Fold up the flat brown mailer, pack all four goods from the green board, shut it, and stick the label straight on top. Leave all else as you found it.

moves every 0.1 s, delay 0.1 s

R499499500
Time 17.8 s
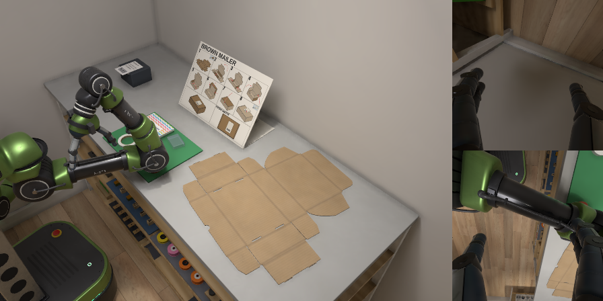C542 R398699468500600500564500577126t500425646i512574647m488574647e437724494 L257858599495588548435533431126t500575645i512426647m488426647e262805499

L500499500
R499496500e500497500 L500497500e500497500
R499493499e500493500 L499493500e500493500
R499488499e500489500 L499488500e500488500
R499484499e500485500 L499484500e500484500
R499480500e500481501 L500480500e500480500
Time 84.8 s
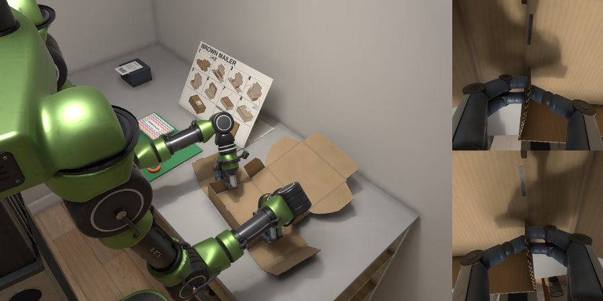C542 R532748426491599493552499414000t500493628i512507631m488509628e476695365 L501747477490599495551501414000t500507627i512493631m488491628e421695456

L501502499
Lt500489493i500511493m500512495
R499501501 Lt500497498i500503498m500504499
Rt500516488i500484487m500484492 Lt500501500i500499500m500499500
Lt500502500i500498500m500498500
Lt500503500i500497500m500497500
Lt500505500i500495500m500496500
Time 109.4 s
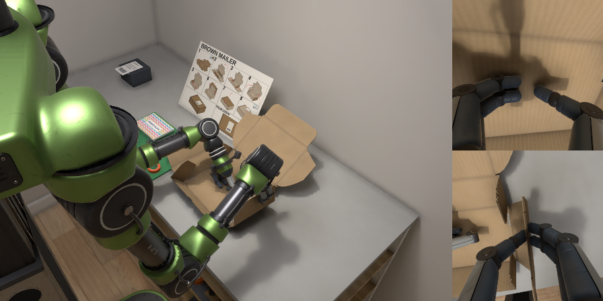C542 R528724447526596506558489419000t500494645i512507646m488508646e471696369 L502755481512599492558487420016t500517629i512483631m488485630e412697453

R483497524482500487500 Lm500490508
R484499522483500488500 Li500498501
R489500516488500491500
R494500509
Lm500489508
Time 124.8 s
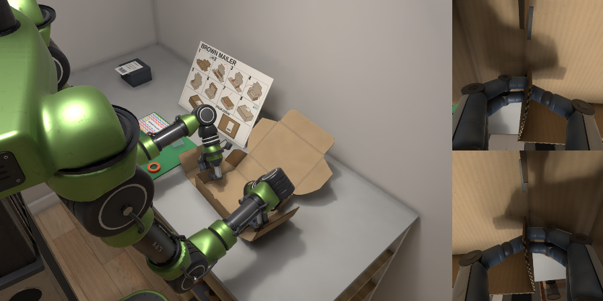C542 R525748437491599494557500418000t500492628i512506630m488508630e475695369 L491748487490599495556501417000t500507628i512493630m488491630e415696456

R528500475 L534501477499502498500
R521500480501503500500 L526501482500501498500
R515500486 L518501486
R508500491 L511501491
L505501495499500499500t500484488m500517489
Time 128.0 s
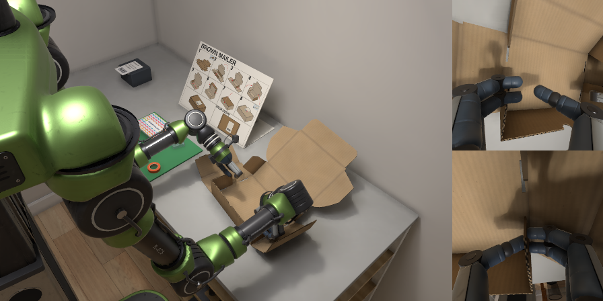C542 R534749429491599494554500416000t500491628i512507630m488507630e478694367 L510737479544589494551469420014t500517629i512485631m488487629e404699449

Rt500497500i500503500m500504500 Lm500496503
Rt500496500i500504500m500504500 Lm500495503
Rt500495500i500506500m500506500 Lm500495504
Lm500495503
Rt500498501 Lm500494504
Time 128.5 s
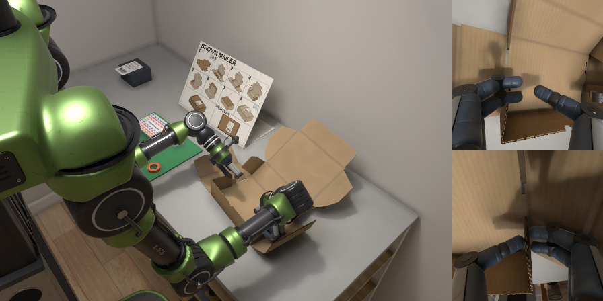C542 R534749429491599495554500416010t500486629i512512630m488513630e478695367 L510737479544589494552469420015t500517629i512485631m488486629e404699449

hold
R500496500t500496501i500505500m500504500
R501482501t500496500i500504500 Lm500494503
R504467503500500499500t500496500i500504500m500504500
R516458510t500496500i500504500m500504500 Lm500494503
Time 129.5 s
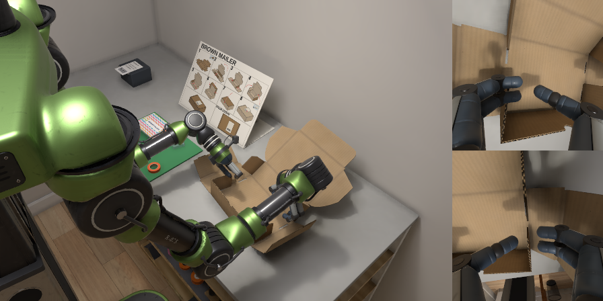C542 R550731439494600496554500416023t500480629i512519630m488520631e493687377 L510737479544590495552470420016t500517629i512485631m488484631e404699449

R522519515t500506497i500496498m500496498
R512525509t500511494i500492496m500492496
R506520504t500499501i500500501m500500501
Ri500502502
hold
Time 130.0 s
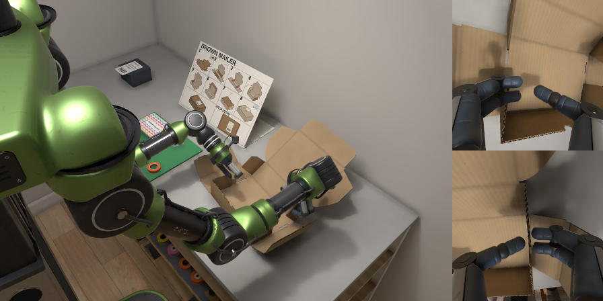C542 R556739443496600496554499416014t500484628i512516630m488516630e497683380 L510737479544589495552470420016t500517629i512485631m488484631e404699448

R499501500
hold
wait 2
Rt500504500i500496500m500495500
Rt500505500i500495500
Rt500505500i500495500m500495500
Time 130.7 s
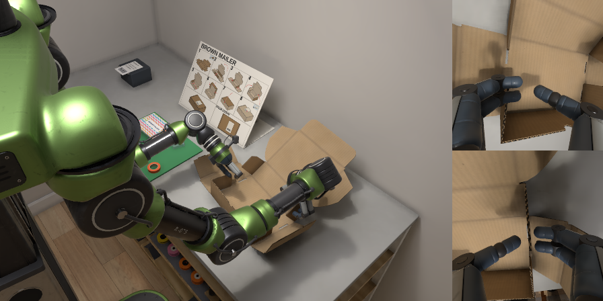C542 R556739443496600497554499416013t500484630i512515631m488514631e497683380 L510737479544589495552470420016t500517629i512485631m488484631e404699449

Rt500505500i500495500m500495500
Rt500505500i500495500m500495500
Rt500505500i500495500m500495500
Rt500505500i500495500m500494500
Rt500503500i500498500
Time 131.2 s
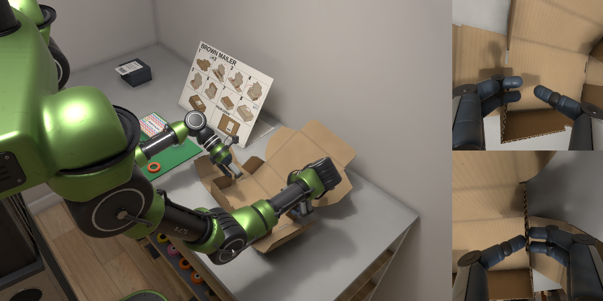C542 R556739443496600497554499416000t500491630i512509631m488508631e497683380 L510737479544589495552470420016t500517629i512485631m488484631e404699449

Rt500507495i500495496m500495496
Rt500513489i500490493m500490493
R499499499501501499500t500518484i500486490m500486489 L498503499500500499500
R498499499503502495500t500517486m500487491 L499503500503499493500
R495500498506502490500i500486492m500486491 L500504502507498488500
R491500497509502484500 L499504502506498489500m500495503
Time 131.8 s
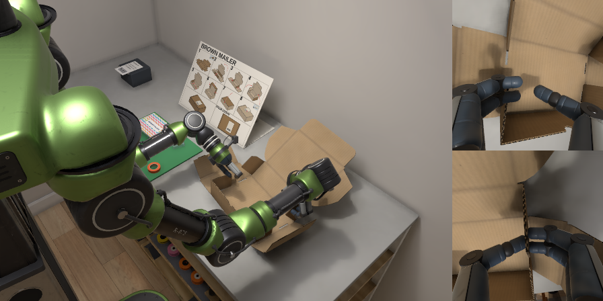C542 R556739443500600499553499415000t500493628i512507630m488507630e494685378 L510737479549587498550469419016t500517629i512485631m488483631e402699447

R488501495511502481500 L498503501504498493500m500496503
R486502494512502479500
R486504493512502479500
R487504494511502481500 L499504499m500496503
R489504495509502484500
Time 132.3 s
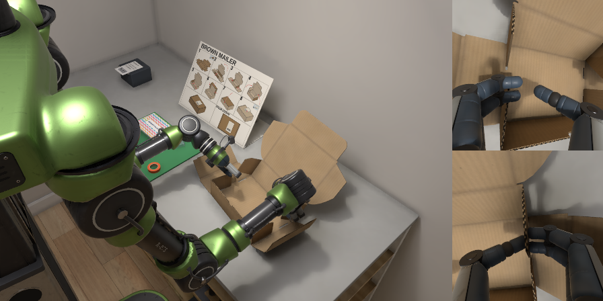C542 R552741441528595513550497414000t500493628i512507630m488507630e477695367 L510737480554584502550469419016t500517629i512485631m488483631e399699445

R491503496508502486500
R491504496508502487500 Lm500497502
R490506495510501485500
R489509494511501483500
R488511493512500482500
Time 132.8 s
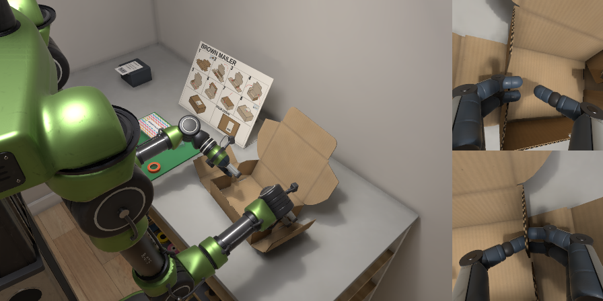C542 R549743440547585523548498412000t500493628i512507630m488507630e464699357 L510737480554584502550469419016t500517629i512485631m488483631e399699445

R488512493512500483500
R489513493510500486500
R491514494507500491500 Lm500498501
R493511495504500495500
hold
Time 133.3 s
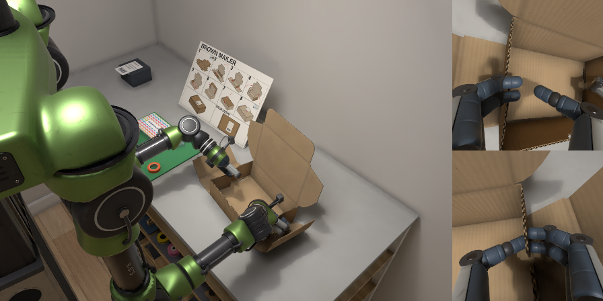C542 R546747438561572532547499412000t500493628i512507630m488507630e454699349 L510737480555584502550469419016t500517629i512485631m488483631e399699445

hold
Lm500498501
hold
hold
L500503499496502506500
Rt500516488i500486491m500485490 L500504499493504511500m500498501
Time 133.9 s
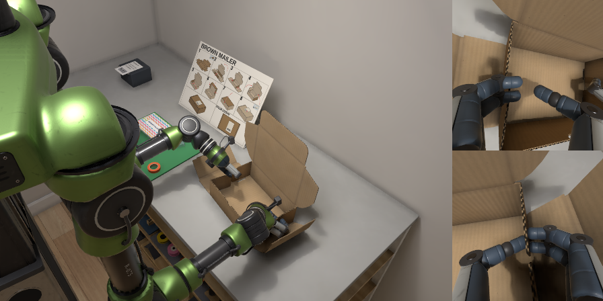C542 R545747437562571533547499412000t500493628i512507630m488507630e453699348 L510738480554584501550469419016t500517629i512485631m488484631e400699446

L501505500490506516500
L502506501489506517500
L502507501489506517500
L502508501490506516500
L501509500492505513500i500499500
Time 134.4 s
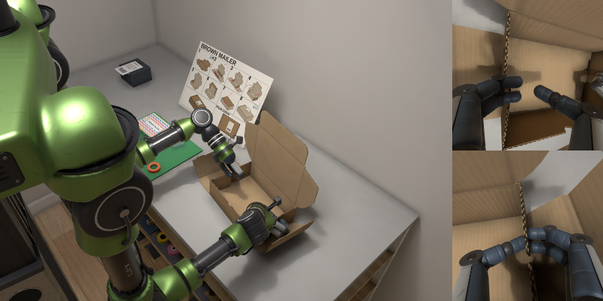C542 R545747437562571533547499412000t500493628i512507630m488507630e453699348 L511739480534593486550469419015t500517629i512486629m488485630e412697454

Rt500512492i500489494m500488493 L501510500495504509500
Rt500504497i500496498m500496497 Li500496503m500497503
Rt500499500i500501500m500501500 Li500494504
Rt500498500i500502500m500502500 L500508500498501501500i500492505
Rt500497500i500503500m500503500 Li500491506
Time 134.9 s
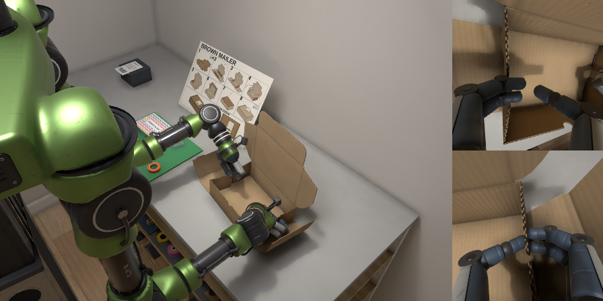C542 R545748437562572533547500412001t500491629i512508630m488509631e453699349 L511740480526595482550470419012t500517629i512489627m488486630e416696457

Rt500496499i500504500m500504499 Li500490507m500495504
Rt500494500i500506500m500506499 Li500489507m500494504
Rt500496501i500505501m500504500 Li500489507
Li500488507m500494503
Rt500499501 Li500488507m500494503
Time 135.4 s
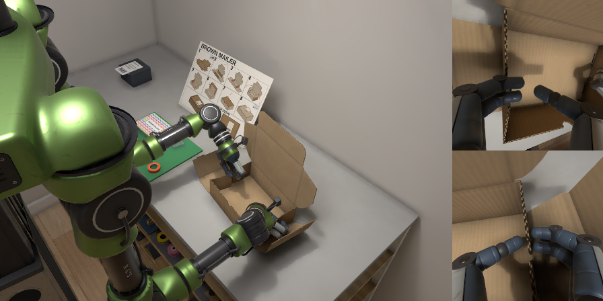C542 R545748437561572533547500412012t500485629i512514630m488514630e453699349 L511739480526595482551470419014t500517629i512487629m488485631e416696457

R500498501499500501500t500495500i500504500m500505500
R497487499497497506500i500504500 Li500489506m500494503
R493473497494493512500t500496500i500504500m500504500 Lm500494503
R491460495493493516500t500492500i500508500m500508500 L500510501
R492453494493496518500t500496500i500505500m500504500 Li500490506m500494503
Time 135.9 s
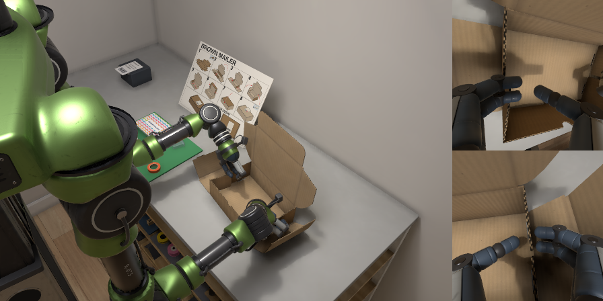C542 R543741436552579533552501415023t500479629i512519630m488519630e455699350 L511739480526595482551471419016t500517629i512484630m488485631e416696457

R498446494495498519500t500489500i500511500m500511500
R503444495497499518500
R506457496498499513500 Lm500494503
R504476498
hold
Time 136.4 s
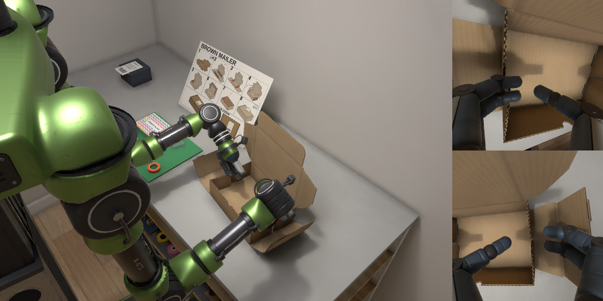C542 R543723434534589530553508416045t500468629i512530631m488530631e464699356 L511739480526595482551471419016t500517629i512484631m488484631e416696457

hold
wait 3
Li500491506
R502501503
hold
Lm500495502
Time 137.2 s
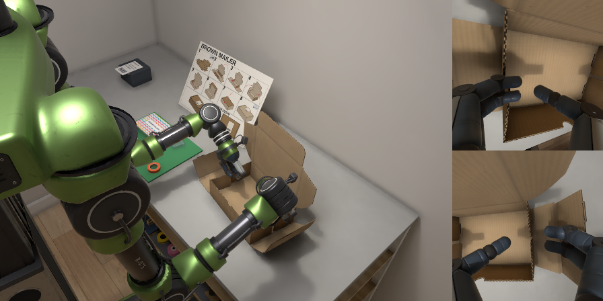C542 R543722434533589530553508416045t500468629i512530631m488530631e465698357 L511739480526595482551471419016t500517629i512484631m488484631e416696457

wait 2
Rt500499501i500501501m500501501
Rt500491509i500509508m500508508
Rt500476516i500524515m500524515
Rt500467515i500535515m500535515 Lm500495503
Rt500468508i500530509m500530509
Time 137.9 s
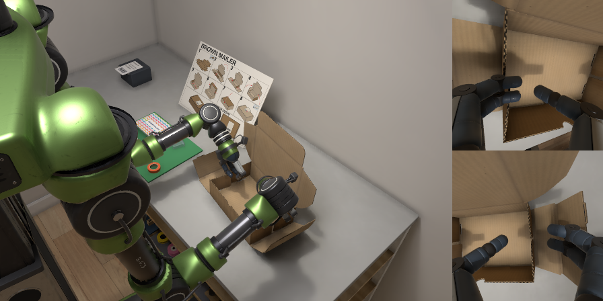C542 R543722435534589530553508416076t500453642i512546642m488546642e465698357 L511739480526595482551471419016t500517629i512484631m488484630e416696457

hold
Rt500489499i500510499m500510499
Ri500505499
Lm500496503
R500498501t500507500i500494500m500493500
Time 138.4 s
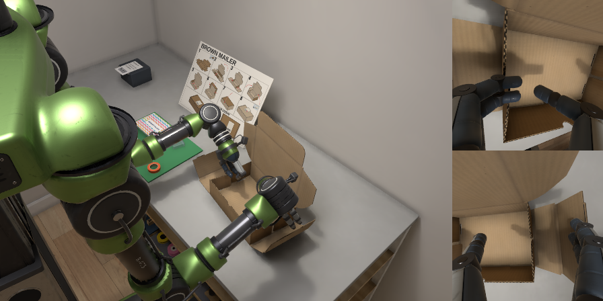C542 R543722434534589530553508416126t500425645i512574647m488574647e465698357 L511739480526595482551471419016t500517629i512484631m488484630e416696457

R500491501t500512500i500488500m500488500
R501484500t500512500m500489500
R503480497500500501500t500511499i500490499m500490499 Li500491505
R506482491501500501500t500511500i500490500m500489500
R512488482t500512500i500489500m500489500
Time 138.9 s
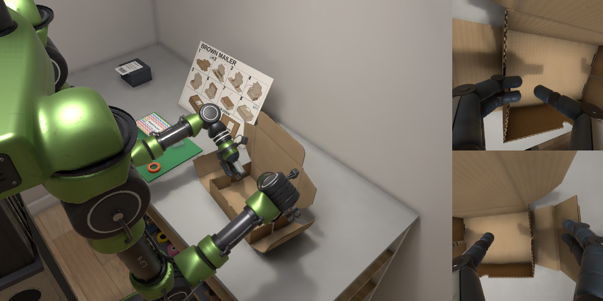C542 R543717434533589530553509416099t500442645i512558647m488557647e467698358 L511739480526595482551471419016t500517629i512484631m488484630e416696457

R517495473502501501500t500512500i500488500m500488500
R520499469502501502500t500512500i500489500m500489500
R521501467502500502500t500512500i500489500m500489500 Lm500495504
R520502468502500503500t500512500i500488500m500488500
R520504469502500503500t500512500i500488500m500488500
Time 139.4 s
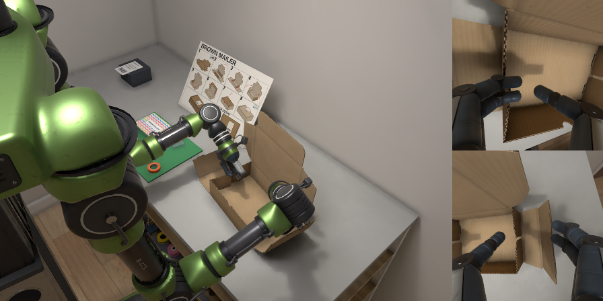C542 R551715421531589533553513416064t500460646i512541647m488540647e469698356 L511739480526595482551471419016t500517629i512484631m488485631e416696457

R521505471502500504500t500502500i500499500m500499500
R521506472502500505500t500512498i500491499m500491499 Li500492505
R521507473502499506500t500503500i500495500m500496500
R520508475502499506500t500512497i500490498m500490498
R519508477502499507500t500498501i500498500m500499500 Lm500494503
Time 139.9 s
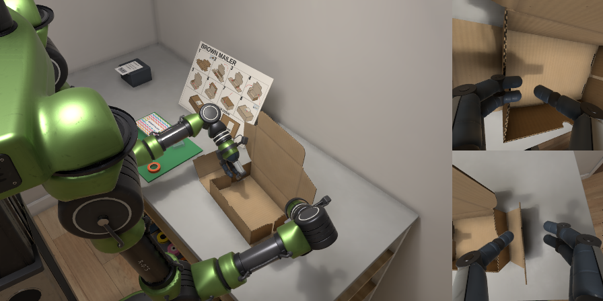C542 R559718410525590537552520417043t500471645i512530646m488530646e475697354 L511739480526595482551471419016t500517629i512484631m488485631e416696457

R518509481503499508500
R516512485504499508500m500502501
R513516489505499509500
R510520495506499509500 Lm500494502
R506522500506499509500
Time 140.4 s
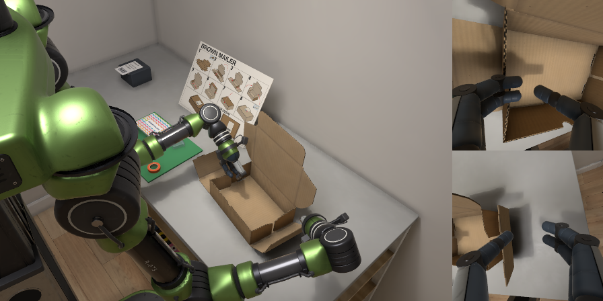C542 R564723403514589543550531419045t500468646i512530646m488530647e482695353 L511739480526595482551471419016t500517629i512485631m488484631e416696457

R503523504506498509500
R501523506506498509500
R501523508507498509500
R500522509507499508500
R499521510507499508500 Li500491505
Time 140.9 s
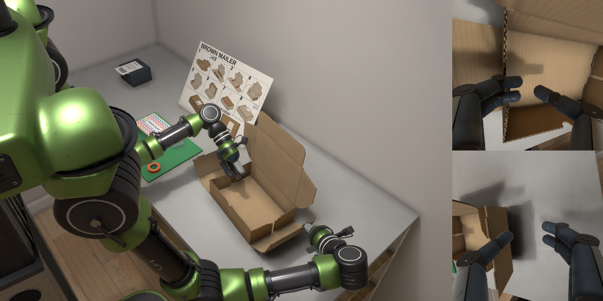C542 R565732406501586551548545424045t500468646i512530646m488530647e487693353 L511739480526595482551471419016t500517629i512485631m488484630e416696457

R498518510507499507500 Lm500496503
R496515510506499506500
R495513510506500505500
R494512511505500505500
R494511511505500504500
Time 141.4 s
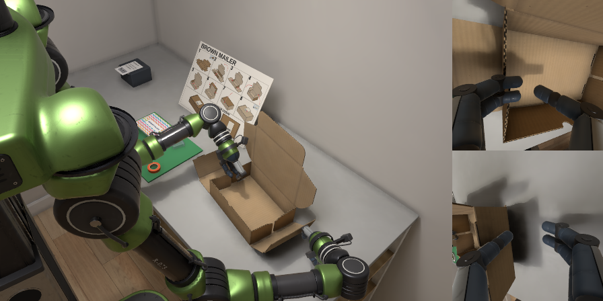C542 R563738409493581559544555429045t500468646i512530646m488530647e490692354 L511739480526595482551471419016t500517629i512485631m488484631e416696457

R494510511505499504500
R494509511507500504500i500501500m500501500
R492505513509502503500
R489500516512504502500t500499500i500502500 Li500490504
R487495519514507500500m500501500
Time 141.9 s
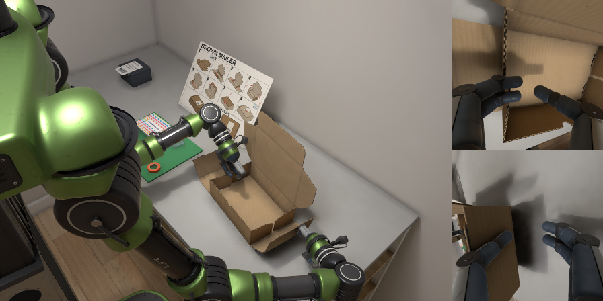C542 R560741414490573567540565435046t500468646i512531646m488531647e490692354 L511739480526595482551471419016t500517629i512485631m488484630e416696457

R485492521515508500500t500498500i500502500m500501500
R484491523516509500500t500498500
R485492522515508500500t500498500m500501500
R489495516t500498500 Li500492505
hold
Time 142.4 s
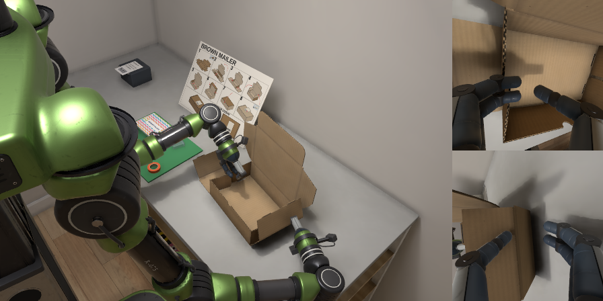C542 R555738423499558581534577445048t500467646i512532646m488532647e480696354 L511739480526595482551471419016t500517629i512483630m488484630e416696457

hold
Li500493505
hold
hold
Li500493506
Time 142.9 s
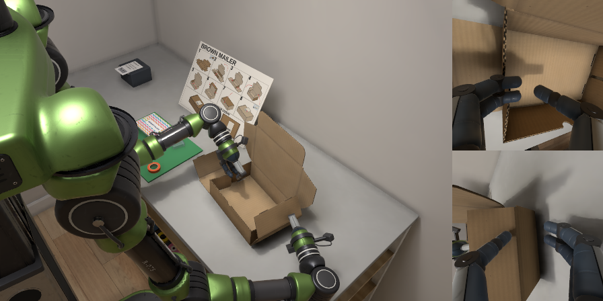C542 R554737423499557582534577446049t500466646i512532646m488532647e479696354 L511739480526595482551471419016t500517629i512484630m488484630e416696457

hold
hold
hold
Rt500499499
R497500504502501501500t500498499m500501500
R492498512506504501500 Li500491505
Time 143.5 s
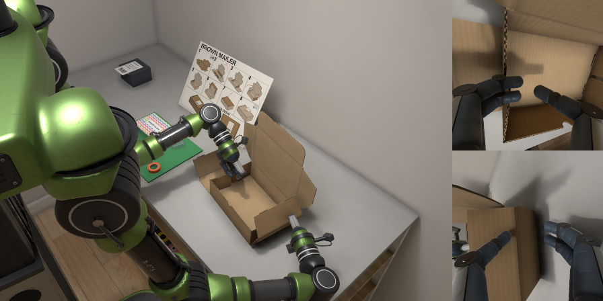C542 R554737423499557582534577446049t500466645i512532646m488532647e479696354 L511739480526595482551471419015t500517629i512485631m488484630e416696457

R486497520508507499500t500498500i500501500 Li500490505m500495504
R482496526506510495500t500498501m500501500
R480498528501511490500t500498501i500502500m500502500
R480499529496512486500t500498501
R481501527493512483500m500501500
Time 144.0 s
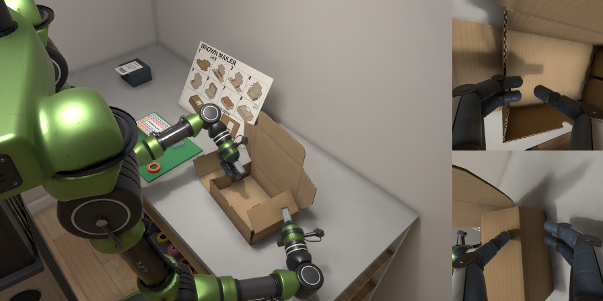C542 R549736432512552585533579448053t500464645i512533646m488534647e467698353 L511739480526595482551471419015t500517629i512485631m488485631e416696457

R484503523491512482500 Lm500494503
R488503517492510483500
R493502510t500501500
R496501505497503494500
Rt500502500i500499500m500497500
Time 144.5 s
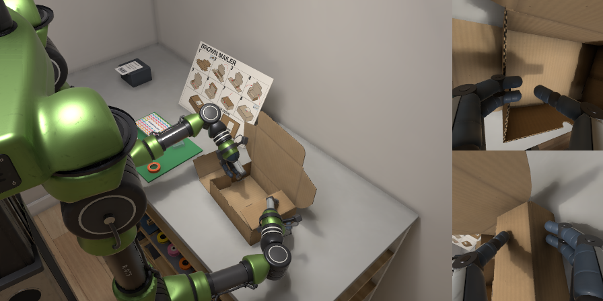C542 R544736439534555576540565435055t500463646i512534646m488537647e456699350 L511739480526595482551471419016t500517629i512484631m488485631e416696457

Rt500505499i500496500m500494500
Lm500494502
R500502502t500505499m500493499
Rt500503500i500498500m500494500
hold
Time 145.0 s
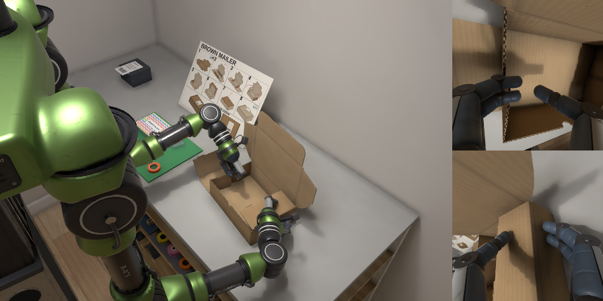C542 R544736439536555575540564434050t500466645i512531646m488536647e455699350 L511739480526595482551471419016t500517629i512484631m488484631e416696457

Rt500501500m500495500
Rt500499500i500501500m500496500 L500510501497501501500
Ri500502500m500497500 L500509501496501503500
L500508501495501505500
Rt500499500i500502500 L500507501494501506500
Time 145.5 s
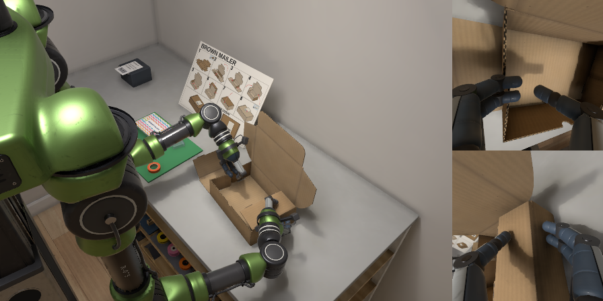C542 R544737439536555575540564434051t500465645i512531646m488536647e455699350 L511739480524595481551471419017t500517629i512483631m488483631e417695457

Rm500498500 L500506500493501507500i500492504m500496503
L499505500494500506500
Ri500501500 L499505500495500505500
Li500494503m500497502
L499505500497501502500m500498502
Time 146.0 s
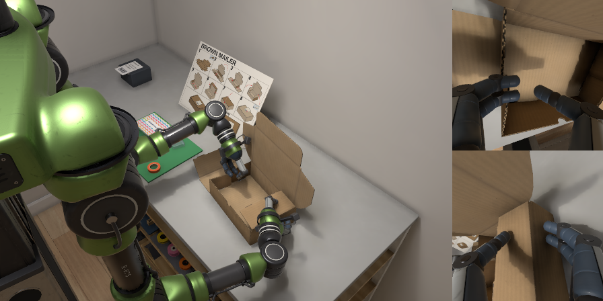C542 R544737439535555575540564434053t500465645i512533646m488536647e455699350 L511739480517596476554470421018t500517629i512481632m488483631e420694460

Li500496502
Li500497502
Li500498502m500498501
Rt500501500i500499500m500497500 Li500499501m500499501
R499500502498501497500t500504499i500497499m500494499 L499506500499501500500
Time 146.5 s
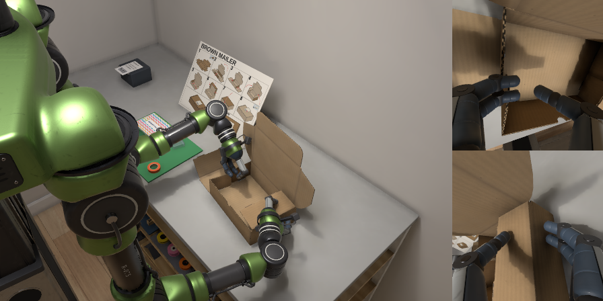C542 R544737439535555575540564434053t500465645i512533646m488536647e455699350 L511739480516595475554470421018t500517629i512482632m488483632e421694460

R498500502495501494500 L499505500499501499500i500499501m500499501
R497499502493502492500t500505500i500497500m500494499
R497499501492503491500i500497500m500493499 L499504500500500498500m500498500
R497500502489503488500 L499504500500500498500i500498501
R497502503486503485500t500503500i500497500m500492499 L499504500501500497500
